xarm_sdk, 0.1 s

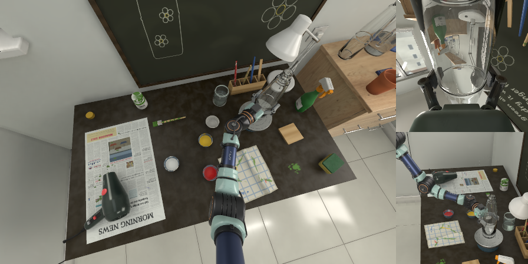R 553 -414 206, 45 -89 0, 89 45 0, 85. Base. Camera 254 -13 784, 35 -8 -93, -23 -97 0
arm.set_servo_cartesian([553.3, -414.5, 206.0, -64.2, 89.8, -127.3])
arm.set_gripper_position(750)
base.move(0.0, 0.0, 0.0)

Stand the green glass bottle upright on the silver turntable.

arm.set_servo_cartesian([556.5, -414.2, 197.0, -75.6, 89.9, -138.7])
arm.set_gripper_position(662)
base.move(0.0, -0.2, 0.0)
